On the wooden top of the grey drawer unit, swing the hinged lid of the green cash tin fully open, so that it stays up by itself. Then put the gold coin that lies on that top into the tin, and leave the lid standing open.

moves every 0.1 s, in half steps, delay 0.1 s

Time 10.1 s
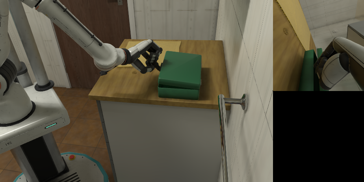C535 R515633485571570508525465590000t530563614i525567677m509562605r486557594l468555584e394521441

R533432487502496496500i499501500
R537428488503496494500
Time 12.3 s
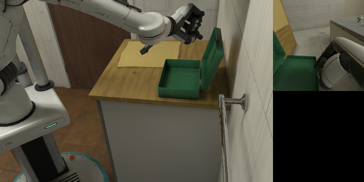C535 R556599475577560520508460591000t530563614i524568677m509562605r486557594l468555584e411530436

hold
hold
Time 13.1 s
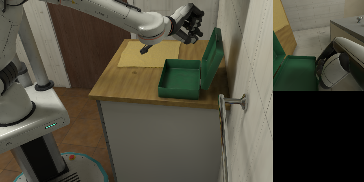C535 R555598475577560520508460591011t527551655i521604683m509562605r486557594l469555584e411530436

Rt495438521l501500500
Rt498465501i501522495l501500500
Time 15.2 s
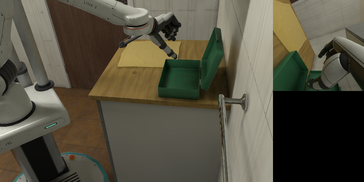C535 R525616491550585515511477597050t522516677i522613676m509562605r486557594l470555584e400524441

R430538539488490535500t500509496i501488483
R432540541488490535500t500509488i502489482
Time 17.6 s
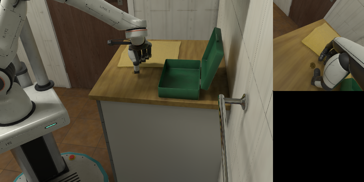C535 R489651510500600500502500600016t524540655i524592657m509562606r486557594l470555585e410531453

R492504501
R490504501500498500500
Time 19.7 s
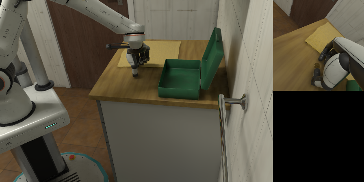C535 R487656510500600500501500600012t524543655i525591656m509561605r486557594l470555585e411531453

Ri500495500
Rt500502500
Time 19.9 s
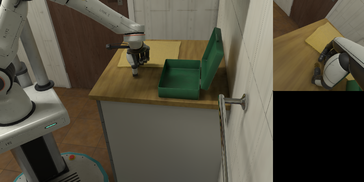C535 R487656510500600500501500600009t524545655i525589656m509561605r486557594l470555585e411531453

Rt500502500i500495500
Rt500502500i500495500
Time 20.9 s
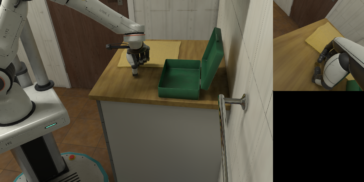C535 R487656510500600500501500600005t525546654i526584656m509561598r486557588l470557579e411531453

Ri500496499m500500496r500501496l500501497
hold
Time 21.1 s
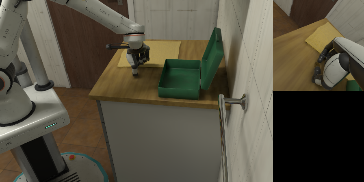C535 R487656511500600500501500600005t524546655i526584656m509561596r486557586l470557577e411531453

Rm500501497r499501497l500501497
hold
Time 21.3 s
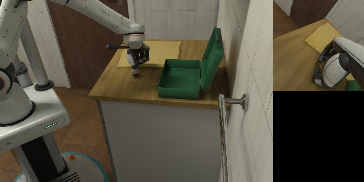C535 R487656511500600500501500600005t524546655i525584656m509561594r486558584l469558576e411531453

Rm500502498r499502498
hold
R498496498
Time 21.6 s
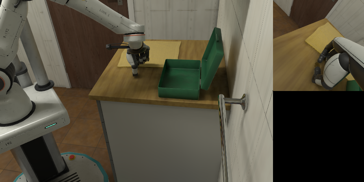C535 R487656511500600500501500600006t524546655i525584656m509563592r485559582l469559574e411531453

R498490498
R498482498
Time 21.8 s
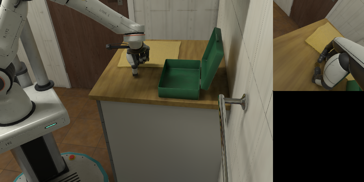C535 R487655510500600500501500600006t524546655i525584657m509563592r485559582l469559574e411531453

R498470498502500498500
R498456498505500492500
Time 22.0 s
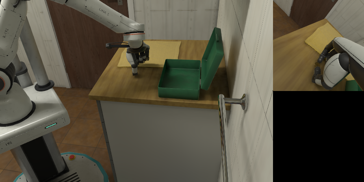C535 R487653510500600500501500600006t524546655i525584657m509563592r485559582l469559574e409530453

R499442494510502483500
R501434490515502475500
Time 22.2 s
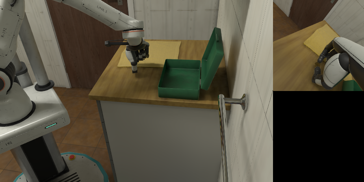C535 R487648510504600502502498600006t524546655i525584657m509563592r485559582l469559574e404527451

R508434485517504472500
R522444480517506470500
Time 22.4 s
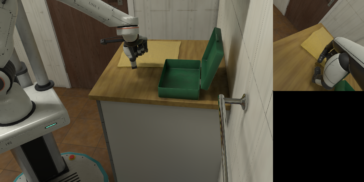C535 R488639509517598510503490599006t524546655i525584657m509563592r485559582l469559574e397523448

R545460468517508470500
R566478458513510473500
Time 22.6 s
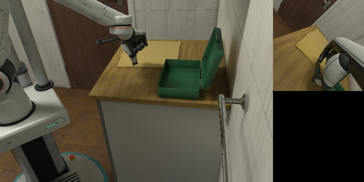C535 R493634507529594515504483598006t524546655i525584657m509563592r485559582l469559574e394522445

R585492452508514485500
R593500451500514498500
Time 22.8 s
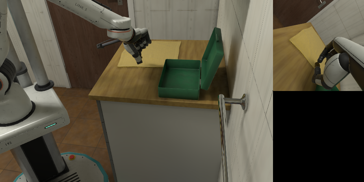C535 R503633502536592516508480598006t524546655i525584657m509563592r485559582l469559574e397523444

R591500455494512516500
R586498460489512527500
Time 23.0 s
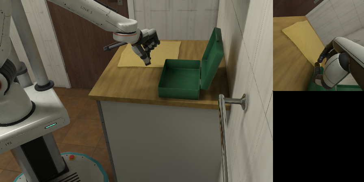C535 R511634498534593515511481597006t524546655i525584657m509563592r485559582l469559574e405526444

R578500464487510531500
R567508469487508533500
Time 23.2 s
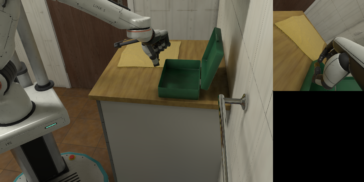C535 R520634494523597510517486598006t524546655i525584657m509563592r485559582l469559574e414532444

R559520474487506531500
R553538477489504527500
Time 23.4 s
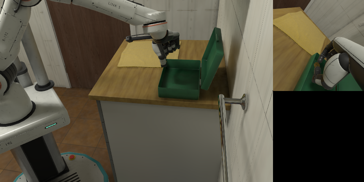C535 R526635490510599505520493598006t524546655i525584657m509563592r485559582l469559574e423539445

R534558481494502516500
R517568490498502504500
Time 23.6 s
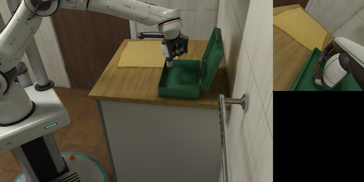C535 R531642487500600501521499598006t524546655i525584657m509563592r485559582l469559574e431547445

R504560496
R500544500
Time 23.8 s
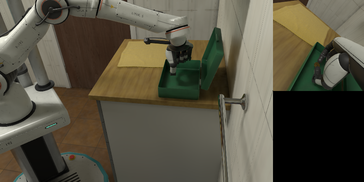C535 R532648487499600500522500598006t524546655i525584657m509563592r485559582l469559574e433550445

R498522500500500498500
hold
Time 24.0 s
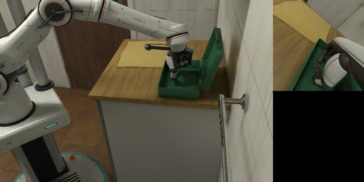C535 R532653487500600501522500598006t524546655i525584657m509563592r485559582l469559574e434551445

hold
hold
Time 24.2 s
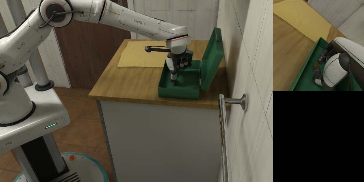C535 R532652487500600501522499598006t524546655i525584657m509563592r485559582l469559574e434551445

hold
hold
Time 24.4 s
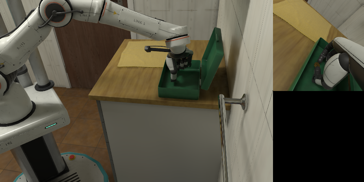C535 R532652487500600501522499598006t524546655i525584657m509563592r485559582l469559574e434551445

R498498502
hold
hold
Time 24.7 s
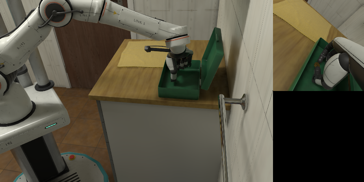C535 R532652487500600501522499598006t524546655i525584657m509563592r485559582l469559574e434551445

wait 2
R496502500
R496506500
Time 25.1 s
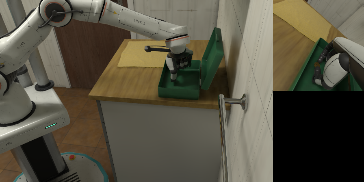C535 R532653487500600501522499598006t524546655i525584657m509563592r485559582l469559574e434551445

R498508500
R500506500
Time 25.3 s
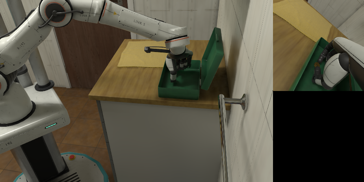C535 R532654487500600501522499598006t524546655i525584657m509563592r485559582l469559574e434552445

R498506500
R498508500
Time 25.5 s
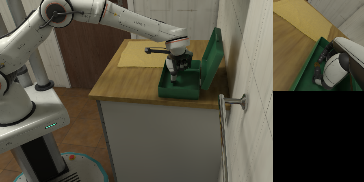C535 R532654487500600501522499598006t524546655i525584657m509563592r485559582l469559574e434552445

R498508500
R498496500
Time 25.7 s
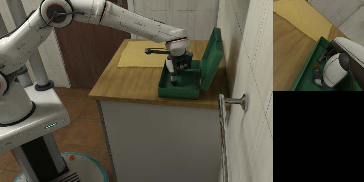C535 R532655487500600501522499598006t524546655i525584656m509563592r485559582l469559574e435552445

hold
hold
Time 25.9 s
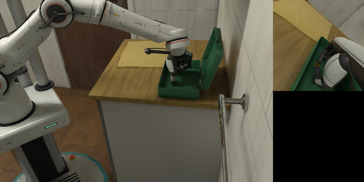C535 R532655487500600501522499598006t524546655i525584657m509563592r485559582l469559574e434552445

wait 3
Rt500503499i500498499r500501499
R496496500t500501500i500499500r500500499
R496494500t500499500i500501500r500499500
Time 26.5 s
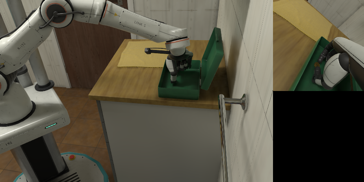C535 R532655487500600501522499598006t524546655i525584657m509563592r485560582l469559574e434552445

R498492500t500498500i500502500r500499500
R498482500t500497500i500503500
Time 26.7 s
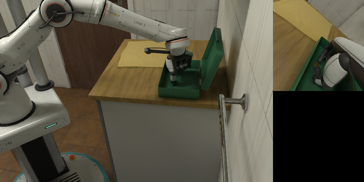C535 R532654487500600501522499598006t524546655i525584657m509563592r486559582l469558574e434552445

R498468500500500498500t500493500i499508500m500499505r500499503l500499502
R498444500501500494500t499489500i498512499m500499508r500497505l500500505
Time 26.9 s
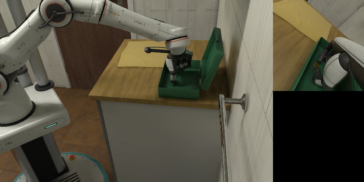C535 R532652487500600501522499598009t524544655i525587657m509563592r486559582l469558574e433550445

R494428499503500492500t499489501i498512499m500500509r500499508l500499505
R482414500505500486500i499508500m500500508r500500506l500499504
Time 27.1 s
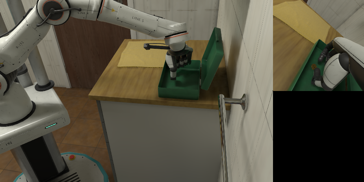C535 R532643487504600502522498597023t523535655i524597656m509562600r486556587l469558579e430546444

R468412503508500479500t500498499r500501505l500499503
R453424507513500469500r500500503
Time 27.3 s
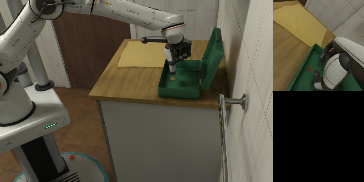C535 R530634488512599504522493597027t523533656i523600656m509562604r486557591l469557581e422539444

R443448510514498465500m500500501r500500503l501500502
R439466510514498465500l501500502
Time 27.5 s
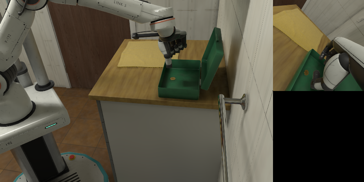C535 R526629489522597509521487597027t523533654i523600656m509562604r486557592l469557581e411530442

R440468512514498465500
R441468510514500465500m500500501l501499501
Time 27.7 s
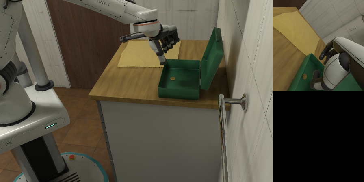C535 R520625490535593513518479596027t523533654i523600656m509562605r486557594l469557583e402525441

R441468510514498465500l501499501
R449472509513498469500
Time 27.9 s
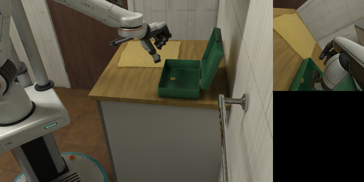C535 R513620492550584519514470594027t523533654i523600656m509562605r486557594l470556584e392521441

R455476508511498473500l500499501
R465484507508498481500
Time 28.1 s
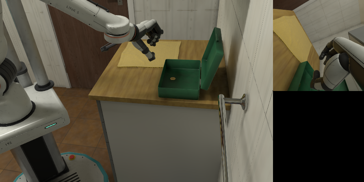C535 R509617493559578522511465593027t523533654i523600656m509562606r486557594l470556584e386519440

R478488504505498486500
R490494503503498492500
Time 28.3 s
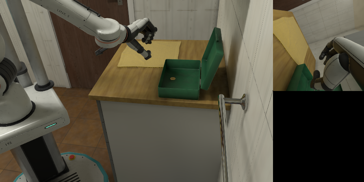C535 R507616493562574524509463592027t523533654i523600656m509562606r486557594l469555584e383518440

R496496500
hold
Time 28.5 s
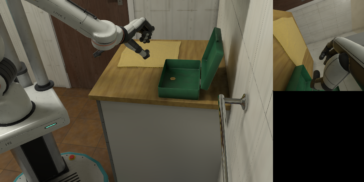C535 R506615494564573524508462592027t523533654i523600656m509562606r486557594l469555584e383518440

hold
hold
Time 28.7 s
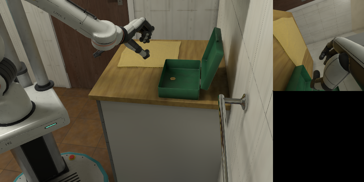C535 R506615493564573525508462592027t523533654i523600656m509562606r486557594l469555584e383518440

hold
hold
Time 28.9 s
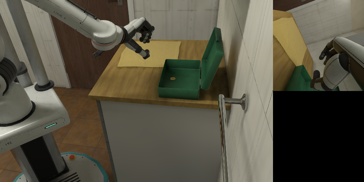C535 R506615493564573525508462592027t523533654i523600656m509562606r486557594l469555584e383518440

hold
hold
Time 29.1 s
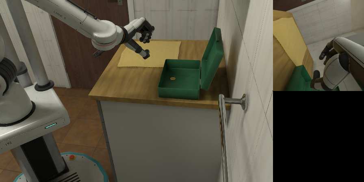C535 R506615493564573525508462592027t523533654i523600656m509562606r486557594l469555584e383518440

hold
hold
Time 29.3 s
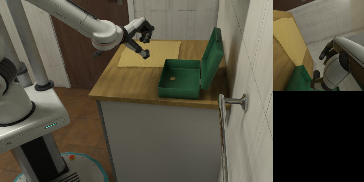C535 R506615493564573525508462592027t523533654i523600656m509562606r486557594l469555584e383518440

hold
hold
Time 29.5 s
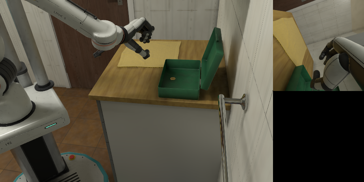C535 R506615493564573525508462592027t523533654i523600656m509562606r486557594l469555584e383518440

done
